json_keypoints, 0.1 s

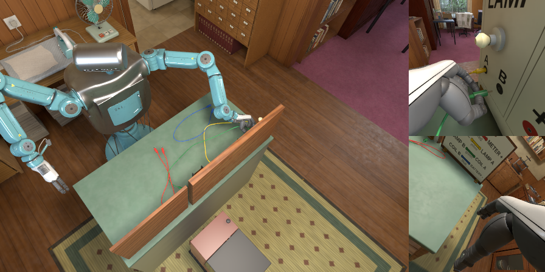R 319 -468 154, 0 0 -100, 100 0 0, 96, tips 15 -12 123, 21 106 124, 4 106 125. L 709 444 103, 68 0 -74, 0 -100 0, 1, tips 17 -34 106, 19 -56 108, 6 -44 63. Base. Camera 1052 -293 1294, -35 37 -86, 67 74 4
{"right": {"points": [319.0, -468.4, 273.9, 261.3, -468.5, 153.8, 377.3, -468.4, 154.0], "thumb": [15.0, -12.0, 123.1], "index": [21.2, 105.6, 124.3], "middle": [4.0, 106.3, 125.3]}, "left": {"points": [627.2, 444.1, 191.7, 708.5, 433.6, 103.4, 708.6, 454.6, 103.5], "thumb": [17.2, -34.3, 106.2], "index": [18.6, -56.3, 108.4], "middle": [6.3, -44.4, 62.6]}, "base": [0.0, 0.0, 0.000]}

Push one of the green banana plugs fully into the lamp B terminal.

{"right": {"points": [319.0, -468.4, 274.0, 261.2, -468.5, 153.9, 377.2, -468.4, 154.1]}, "left": {"points": [639.0, 445.1, 189.7, 722.4, 434.5, 103.4, 722.6, 455.0, 103.6], "thumb": [18.6, -45.1, 100.9], "index": [20.7, -45.4, 101.9], "middle": [6.3, -44.4, 62.5]}, "base": [0.0, -0.2, 0.000]}
